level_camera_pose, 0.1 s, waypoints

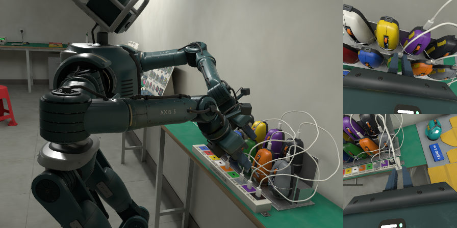R 214 334 729, 65 72 25, 36 0 -93, 15. L 305 354 1005, 66 71 25, 35 0 -94, 11. Base. Camera 1307, 2 28 96, 100 -7 0
R554583432565572525536500407015 L576589501566571525535500406011 B500500500

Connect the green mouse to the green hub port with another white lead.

R554583432565572525536500407000 L576588501566571524535500406026
